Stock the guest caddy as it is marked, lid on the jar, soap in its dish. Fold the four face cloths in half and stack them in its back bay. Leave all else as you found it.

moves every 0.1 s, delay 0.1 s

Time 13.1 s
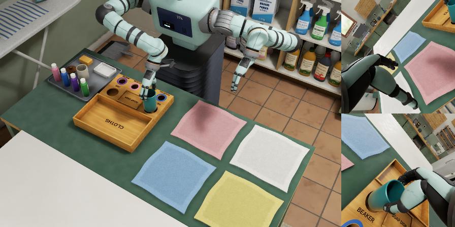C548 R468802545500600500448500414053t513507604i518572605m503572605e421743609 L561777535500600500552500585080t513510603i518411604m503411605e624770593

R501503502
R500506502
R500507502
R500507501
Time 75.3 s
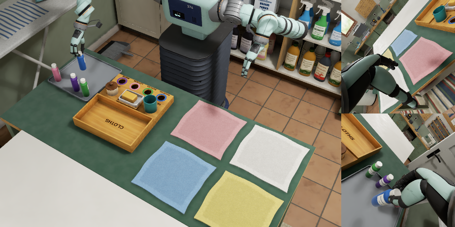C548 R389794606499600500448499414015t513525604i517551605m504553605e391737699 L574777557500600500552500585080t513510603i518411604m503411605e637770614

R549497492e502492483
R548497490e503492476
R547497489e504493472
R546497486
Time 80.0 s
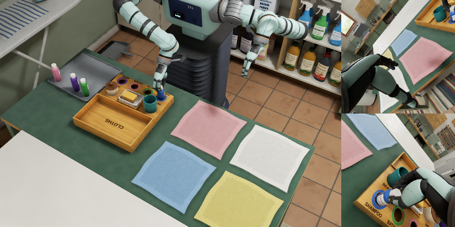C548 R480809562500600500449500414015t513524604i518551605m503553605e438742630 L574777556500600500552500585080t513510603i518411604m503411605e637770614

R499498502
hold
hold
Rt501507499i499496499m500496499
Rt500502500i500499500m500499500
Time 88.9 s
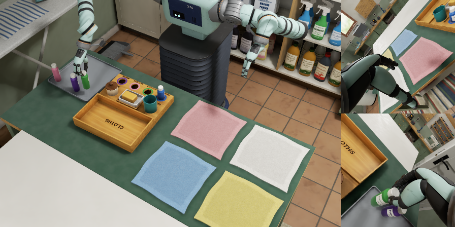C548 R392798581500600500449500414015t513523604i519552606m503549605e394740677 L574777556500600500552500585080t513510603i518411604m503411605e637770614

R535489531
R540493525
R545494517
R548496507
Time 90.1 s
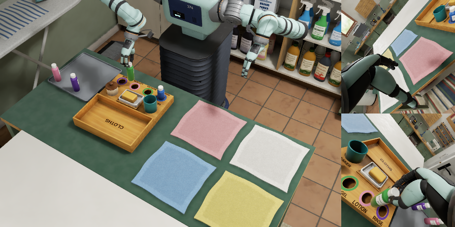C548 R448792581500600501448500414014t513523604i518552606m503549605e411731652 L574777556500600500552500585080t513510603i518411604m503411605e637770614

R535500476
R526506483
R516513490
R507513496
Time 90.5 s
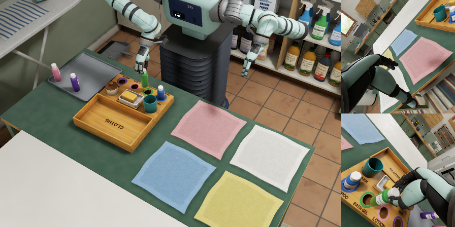C548 R462795572500600501449500414014t513523604i518552606m503549605e421733642 L575777556500600500552500585080t513510603i518411604m503411605e637770614

R502510500
R500505501
hold
hold
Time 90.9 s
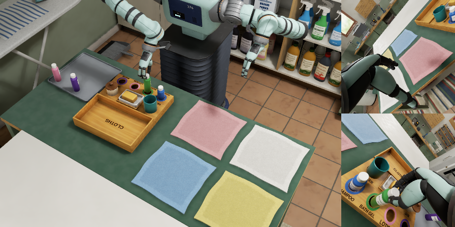C548 R464799571500600500449500414014t513523604i518552606m503549605e422735640 L574777557500600500552500585080t513510603i518411604m503411605e637770614

hold
R499499501
R499500500
R499501500
R500503501
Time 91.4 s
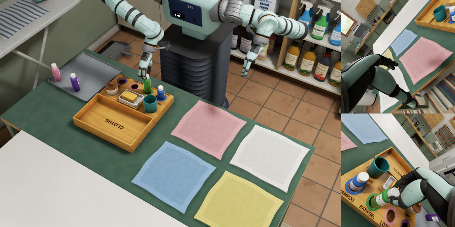C548 R463800571500600500449500414014t513523604i518552606m503549605e422736640 L574777556500600500552500585080t513510603i518411604m503411605e637770614

R500504501
R500504501
R500505502
R499506502
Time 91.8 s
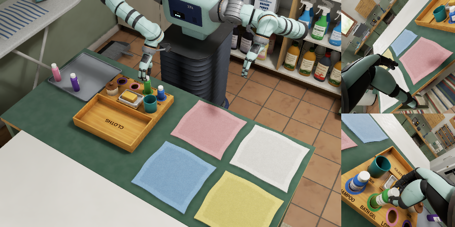C548 R464802571500600500449500414014t513523604i518552606m503549605e422737640 L574777556500600500552500585080t513510603i518411604m503411605e637770614

R499506502
R500506502
R500506502
R499506501m501497499
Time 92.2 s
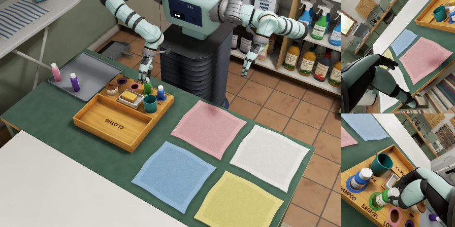C548 R463806571500600500449500414014t513523604i518552606m503549605e422739639 L574777556500600500552500585080t513510603i518411604m503411605e637770614

R499505501
R500504502
R500502502
hold
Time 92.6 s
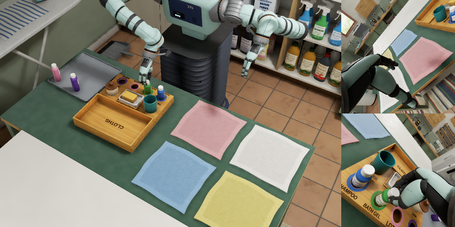C548 R463809571500600500449500414015t513523604i518552606m504549605e422741639 L574777556500600500552500585080t513510603i518411604m503411605e637770614

hold
R500499502t502512497i499490497m500498499
Rt501504499i500496499m500499500
Rt500499500i500501500m500501500
Rt500499500i500501500
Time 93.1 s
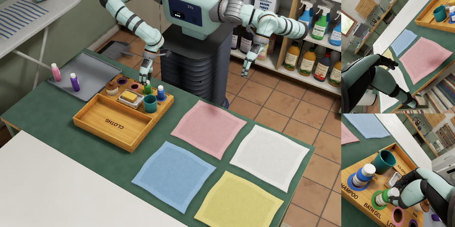C548 R463809571500600500449500414016t513522604i518553606m503550605e422741639 L574777557500600500552500585080t513510603i518411604m503411605e637770614

Rt500499500i500502500m500502500
Rt500498500i500502500m500503500
Rt500495500i500507500m500508500
Rt500489500i500511499m500514500
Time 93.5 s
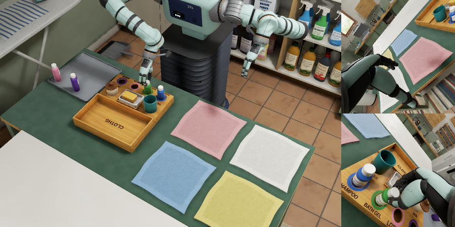C548 R463809571500600500449500414023t513519604i518556606m503554605e422741639 L574777556500600500552500585080t513510603i518411604m503411605e637770614

Rt500488500i500513499m500515500
Rt500492500i500509500
Rt500498500i500504500
hold
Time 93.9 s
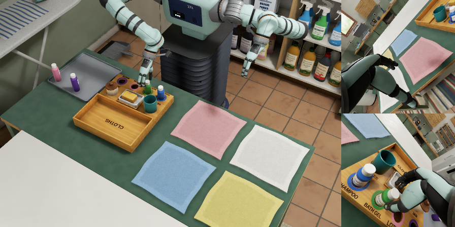C548 R463809571500600500449500414046t513510605i518568605m503569605e422741639 L574777556500600500552500585080t513510603i518411604m503411605e637770614

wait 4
R500497501
R500493501
R500488501e499499501
R499482502
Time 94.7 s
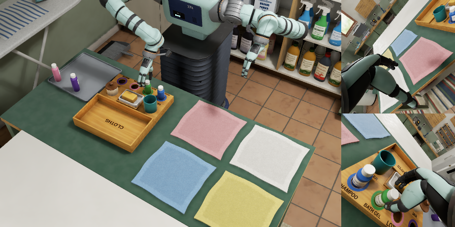C548 R463807571500600500449500414046t513510605i518568605m503569605e422740639 L574777556500600500552500585080t513510603i518411604m503411605e637770614

R499479502
R500481501
R500487501
R500492501
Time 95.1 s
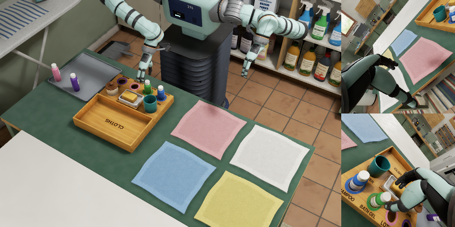C548 R463800571500600500449500414046t513510605i518568605m503569605e421736640 L574777557500600500552500585080t513510603i518411604m503411605e637770614

hold
hold
hold
R494499504
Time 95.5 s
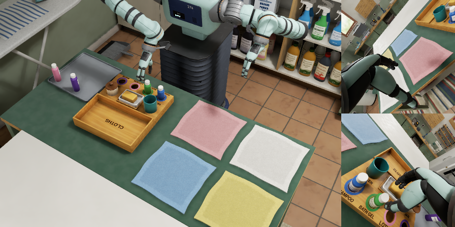C548 R463799571500600500449500414046t513510605i518568605m503569605e421736640 L574777556500600500552500585080t513510603i518411604m503411605e637770614

R487498506500501500500
R479498508500502500500
R471498511500502500500
R463498514500502500500
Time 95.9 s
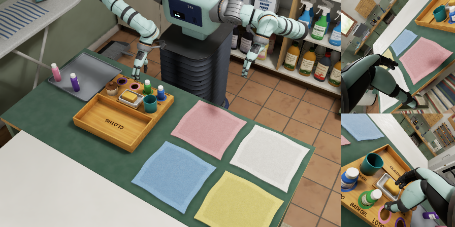C548 R454799573500600500447500415046t513510605i518568605m503569605e415735646 L574777556500600500552500585080t513510603i518411604m503411605e637770614

R457498516500503500500
R454498517500504500500
R453498517500503500500
R454498516500503500500
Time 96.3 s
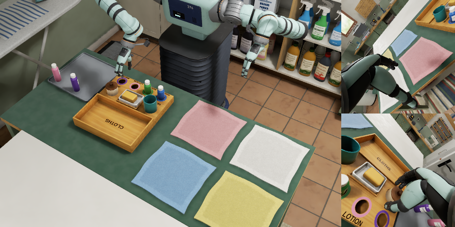C548 R434799579501600500443500418046t513510605i518568605m503569605e404736658 L574777557500600500552500585080t513510603i518411604m503411605e637770614

R454498516500503501500
R453497517500503501500
R453497517500504500500
R453498517500504500500
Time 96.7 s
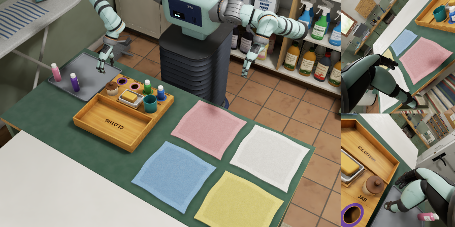C548 R413798585500600500439500421046t513510605i518568605m503569605e397737671 L574777557500600500552500585080t513510603i518411604m503411605e637771614

R453498517500503500500
R453498517500503500500
R454498516500503501500
R453498516500504501500
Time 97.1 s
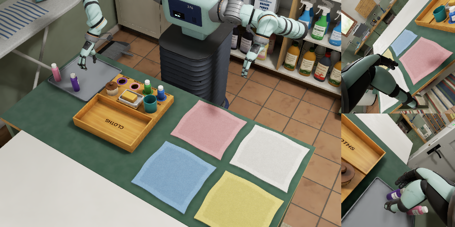C548 R391798591500600500435500424046t513510605i518568605m503569605e393739682 L574777557500600500552500585080t513510603i518411604m503411605e637771614

R453498517500504500500
R454497517500503500500
R454498517500503501500
R453498517500503501500
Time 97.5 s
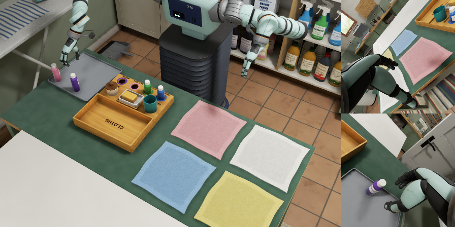C548 R370797597500600500431500427046t513510605i518568605m503569605e391741688 L574777557500600500552500585080t513510603i518411604m503411605e637771614

R455499516500503500500
R460502514500503500500
R466507512500503501500
R478513508499502501500
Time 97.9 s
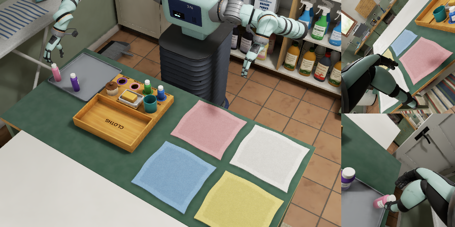C548 R351799603501600501428501430046t513510605i518568605m503569605e390744689 L574777557500600500552500585080t513510603i518411604m503411605e637771614

R490517505
R497517503
R501514501
R502512500
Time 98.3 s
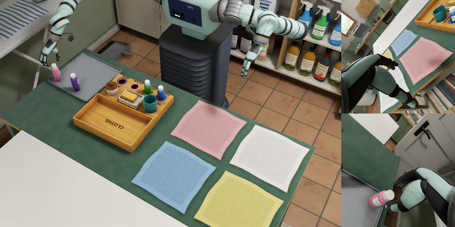C548 R348807603500600500428500431046t513510605i518568605m503569605e389748689 L574777557500600500552500585080t513510603i518411604m503411605e637771614

R501510501
R500505501
hold
hold
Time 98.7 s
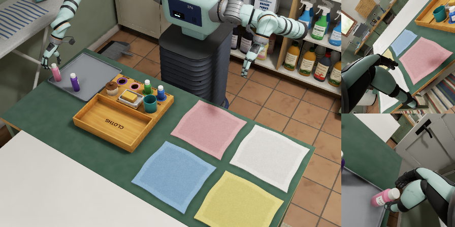C548 R349810603500600500428500431046t513510605i518568605m503569605e389749688 L574777557500600500552500585080t513510603i518411604m503411605e637771614

hold
hold
R501498501
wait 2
Rt500504500i500497500m500497500
Rt500506500i500495500m500495500
R501499501t500506500i500495500m500495500
Rt500505500i500495500m500495500
Rt500504500i500495500m500495500
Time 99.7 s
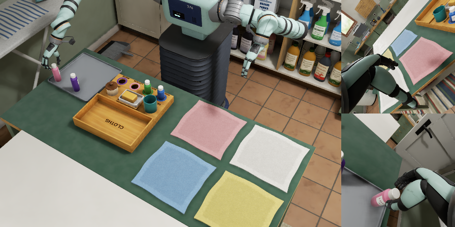C548 R349810603500600500428500431036t513515605i518564605m503564605e389749688 L574777557500600500552500585080t513510603i518411604m503411605e637771614

Rt500504500i500495500m500495500
Rt500504500i500495500m500495500
Rt500504500i500495500m500495500
Rt500504500i500495500m500495500
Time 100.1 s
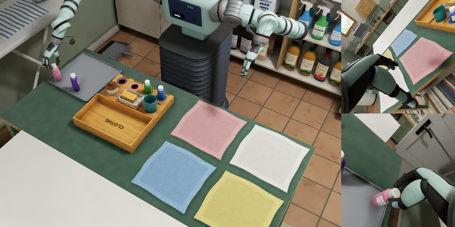C548 R349810603500600500428500431025t513520605i518558605m503558605e389749689 L574777557500600500552500585080t513510603i518411604m503411605e637771614

Rt500505500i500495500m500495500
Rt500505500i500495500m500495500
Rt500500499i500499500m500495500
Rt500504499i500497499m500499499
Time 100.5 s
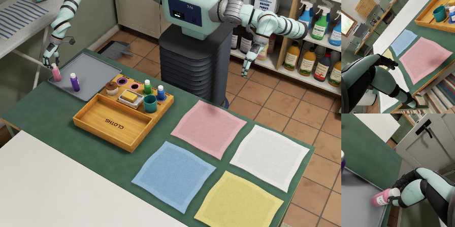C548 R349810603500600500428500431018t513523605i518553606m503553606e389749688 L574777557500600500552500585080t513510603i518411604m503411605e637771614

Rt501511497i499494498m500498498
Rt501517495i499491497m500497498
Rt501513497i499493498
Ri500492498
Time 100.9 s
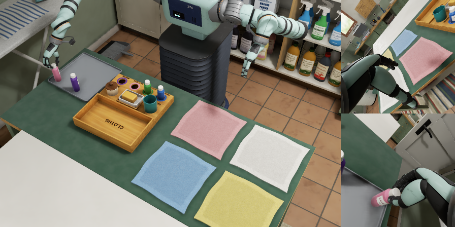C548 R349810603500600500428500431015t513524604i518553605m503552605e389749689 L574777557500600500552500585080t513510603i518411604m503411605e637771614

Rt501512497
Ri500491497
hold
Rt501513496
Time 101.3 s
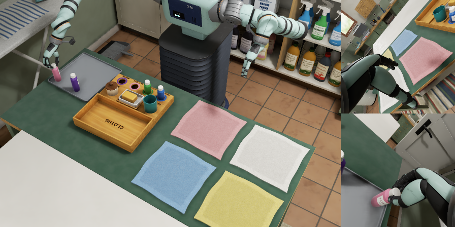C548 R349810603500600500428500431015t513524604i518552605m503553605e389749689 L574777557500600500552500585080t513510603i518411604m503411605e637771614

R501497501m501496498
R501492501t501514496i499491497
R501486502m500495498
R503478503
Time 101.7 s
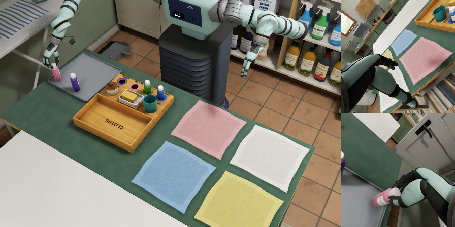C548 R349808603500600500428500431015t513525604i518552605m504553605e389748689 L574777557500600500552500585080t513510603i518411604m503411605e637771614

R508473505t501515495i499490496
R518474509500499500500t502516495i499489496
R529478514500498500500
R537485517500497500500
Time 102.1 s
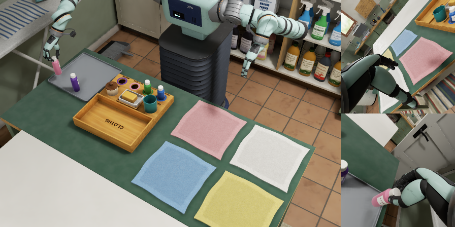C548 R354798606500600500428500430015t513525604i518552605m503552605e390742696 L574777557500600500552500585080t513510603i518411604m503411605e637771614

R543490517501496499500
R546493513501496499500
R547495507500496499500
R548495499500496499500
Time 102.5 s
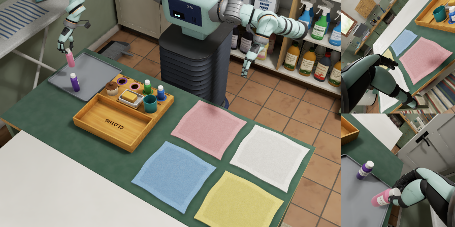C548 R373794613499600500432499426015t513525604i518552605m503552605e391739705 L574777557500600500552500585080t513510603i518411604m503411605e637770614

R548496492501496499500
R547497487501496500500
R546497485500496500500e501493476
R546497484500496499500
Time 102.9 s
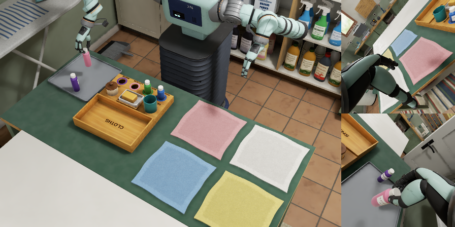C548 R394793610499600500437500422015t513525604i518552605m503552605e391737699 L574777557500600500552500585080t513510603i518411604m503411605e637770614

R545497483500496499500
R543498481500496499500
R542498479500496499500
R541498476499497500500
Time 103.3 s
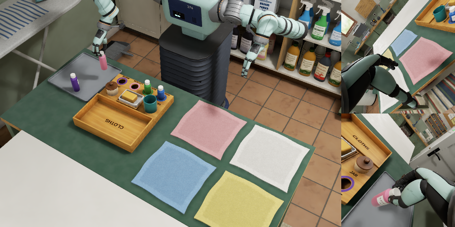C548 R414793602500600500442500419015t513525604i518552605m503552605e393735684 L574777557500600500552500585080t513510603i518411604m503411605e637771614

R540498475499497500500
R539498474500497500500
R538498473500497499500
R537499473499497499500
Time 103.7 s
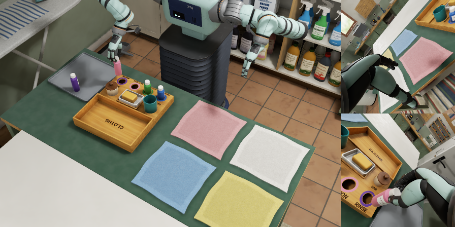C548 R433793591500600501445500416015t513525604i518552605m503552605e400733666 L574777556500600500552500585080t513510603i518411604m503411605e637771614

R534500476499497500500
R525506483
R515513490
R506514496
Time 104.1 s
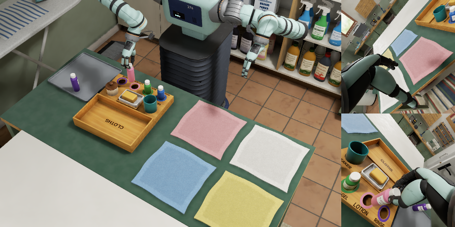C548 R446795581500600500448500415015t513525604i518552605m503552605e408735654 L575777556500600500552500585080t513510603i518411604m503411605e637770614

R501510500499499500500
R500504502
R500500502
hold
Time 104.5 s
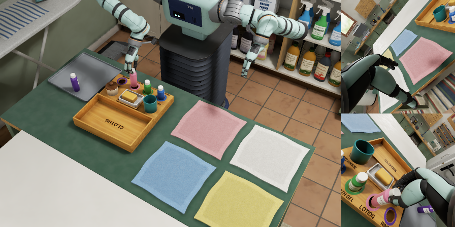C548 R447799581500600500449500414015t513525604i518552605m503552605e408737653 L574777557500600500552500585080t513510603i518411604m503411605e637771614

hold
hold
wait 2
R498499502
hold
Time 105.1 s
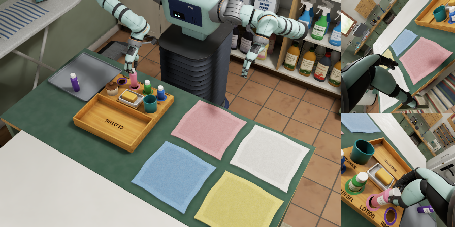C548 R447799581500600500449500414015t513525604i518552605m503552605e408737653 L574777556500600500552500585080t513510603i518411604m503411605e637771614

hold
R500498501
hold
hold
R501499502
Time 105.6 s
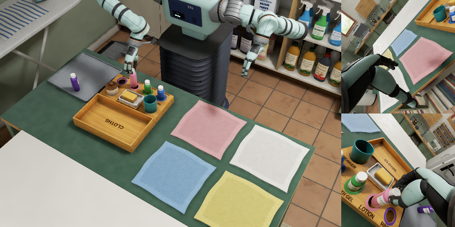C548 R447799581500600500449500414015t513525604i518552605m503552605e408737653 L574777556500600500552500585080t513510603i518411604m503411605e637771614

R502501502
R502502501
R501503501
R500504502
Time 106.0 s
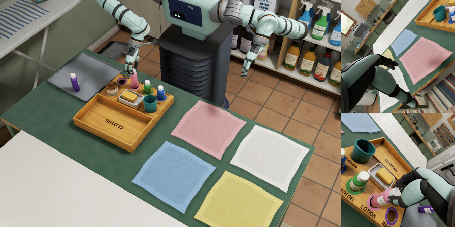C548 R448801581500600500449500414015t513525604i518552605m503552605e408738652 L574777556500600500552500585080t513510603i518411604m503411605e637771614

R499505502
R499506502
R500506501
R500506501
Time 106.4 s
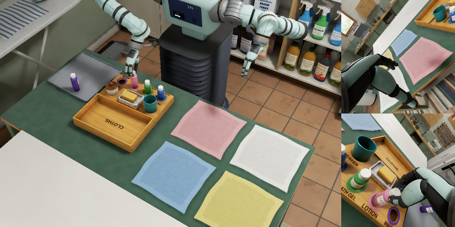C548 R448804581500600500449500414015t513525604i518552605m503552605e408739652 L574777557500600500552500585080t513510603i518411604m503411605e637771614

R500506502
R500506502
R500506501
R500506501
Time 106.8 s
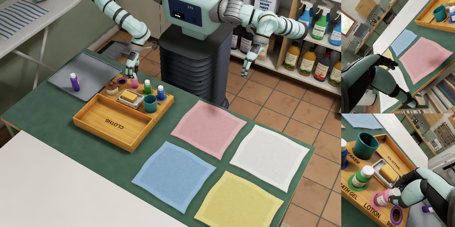C548 R448808581500600500449500414015t513525604i518552605m503552605e408741651 L574777557500600500552500585080t513510603i518411604m503411605e637771614

R500504502
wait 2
R499498501
hold
Rt501508498i499494498m501498499
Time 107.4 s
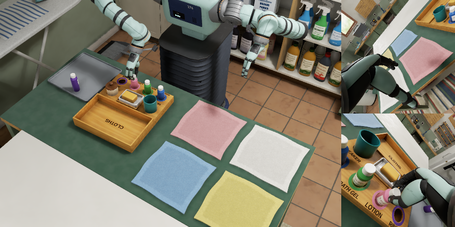C548 R448809581500600500449500414015t513525604i518552605m503552605e408742651 L574777556500600500552500585080t513510603i518411604m503411605e637771614

Rt499500500i500499500m500499500
Rt500499500i500501500m500501500
Rt500499500i500502500m500502500
Rt500499500i500502500m500503500
Rt500498500i500503500m500503500
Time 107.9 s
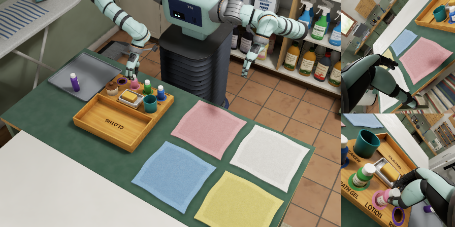C548 R448809581500600500449500414019t512522605i518554605m503554605e408742651 L574777556500600500552500585080t513510603i518411604m503411605e637771614

Rt500492500i500508500m500508500
Rt500488500i500513500m500513500
hold
hold
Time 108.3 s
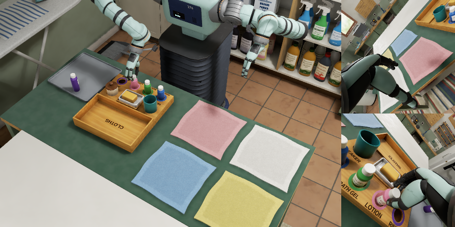C548 R448809581500600500449500414038t512514605i518564606m503564605e408742651 L574777556500600500552500585080t513510603i518411604m503411605e637771614

hold
hold
hold
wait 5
R500496502
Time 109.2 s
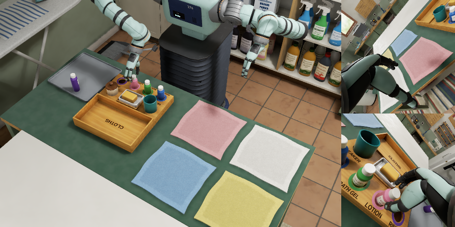C548 R448809581500600500449500414046t512510605i518568605m503568605e408742651 L574777556500600500552500585080t513510603i518411604m503411605e637771614

R500491502
R500486501
R500480501
R500479501
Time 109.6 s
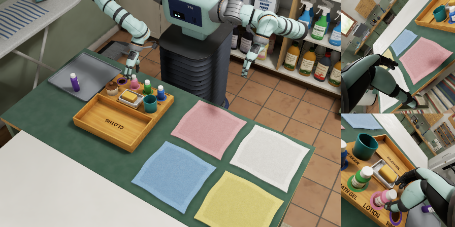C548 R448803581500600500449500414046t512510605i518568605m503568605e408739652 L574777556500600500552500585080t513510603i518411604m503411605e637771614

R500484502
R500489502
hold
hold
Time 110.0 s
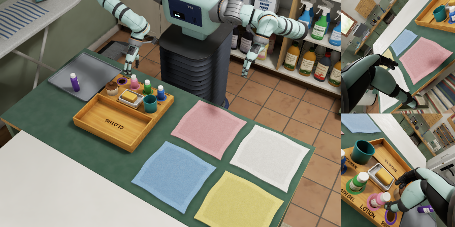C548 R448799581500600500449500414046t512510605i518568605m503568605e408736653 L574777557500600500552500585080t513510603i518411604m503411605e637771614

R499499501
hold
R497499502
R491498502
R483498503
